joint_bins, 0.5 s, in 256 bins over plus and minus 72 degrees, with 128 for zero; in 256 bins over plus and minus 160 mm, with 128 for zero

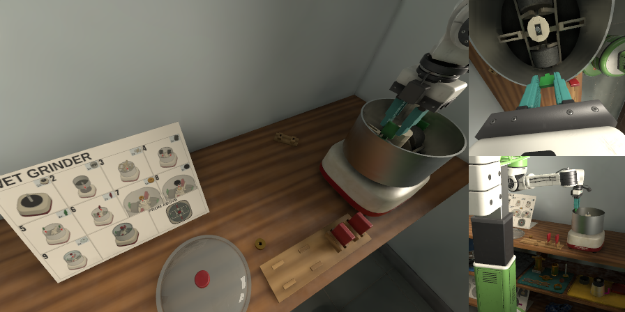R joints 116 99 -90 127 98 -85 -67, 546 -381 1096, 0 0 -100, -98 20 0, 29. Torso joints 484. Base. Camera 503 146 1402, 51 -41 -75, -63 -78 0

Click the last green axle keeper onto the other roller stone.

128 126 124 128 124 130 128 0 128 128 128 128
